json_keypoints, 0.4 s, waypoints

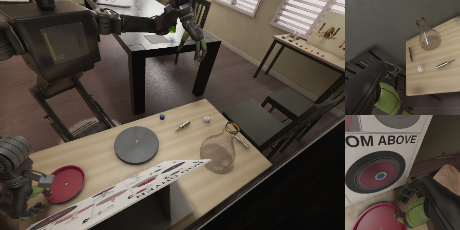R 489 -379 799, -10 33 -94, 25 -90 -35, 20, tips 15 29 124, 23 64 125, 6 64 125, -10 40 66, -21 39 60. L 496 346 1052, 0 0 -100, -100 0 0, 96, tips 15 12 123, 21 -106 124, 4 -106 125, -13 -107 122, -28 -104 102. Base. Camera 836 -310 1379, -34 61 -71, 79 60 13
{"right": {"points": [501.1, -418.5, 911.9, 483.8, -360.7, 806.3, 493.7, -396.5, 792.5], "thumb": [15.1, 29.5, 124.3], "index": [23.4, 64.1, 125.1], "middle": [6.0, 64.2, 125.0], "ring": [-10.0, 40.2, 66.2], "little": [-21.5, 39.0, 59.7]}, "left": {"points": [496.1, 345.8, 1171.7, 437.8, 345.7, 1051.9, 553.8, 345.7, 1051.6], "thumb": [15.0, 12.0, 123.1], "index": [21.1, -105.6, 124.2], "middle": [4.0, -106.2, 125.3], "ring": [-12.6, -106.9, 121.5], "little": [-28.2, -104.3, 102.2]}, "base": [0.0, 0.0, 0.000]}

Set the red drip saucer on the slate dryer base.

{"right": {"points": [500.8, -418.0, 907.5, 484.0, -360.4, 801.7, 493.8, -396.5, 788.0], "thumb": [15.3, 29.4, 124.5], "index": [23.4, 64.1, 125.0], "middle": [6.0, 64.4, 125.1], "ring": [-10.0, 40.2, 66.3], "little": [-21.3, 39.0, 59.5]}, "left": {"points": [495.6, 346.1, 1171.7, 437.4, 346.0, 1051.8, 553.4, 346.0, 1051.6]}}
